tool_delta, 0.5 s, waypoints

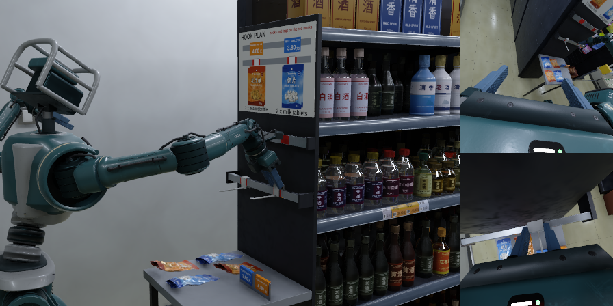R 144 321 1516, 47 84 27, 51 0 -86, 29. L -634 164 1911, 87 49 2, 18 -29 -94, 110. Base. Camera 649, 0 15 99, 100 0 0

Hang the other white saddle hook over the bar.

R496500504500500500495 L500500500 B500500500
